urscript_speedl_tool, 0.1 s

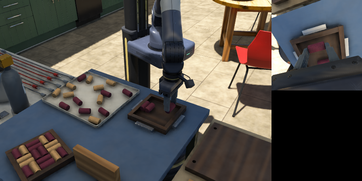R 115 618 814, -1 100 1, -56 0 -83, 47. Base. Camera 692, -2 56 83, 100 3 0

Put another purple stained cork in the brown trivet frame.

speedl(in_tool([0.008, 0.002, 0.010, 0.00, 0.00, 0.00]), a=5)
rq_move(157)
set_base([0.000, 0.000, 0.00])
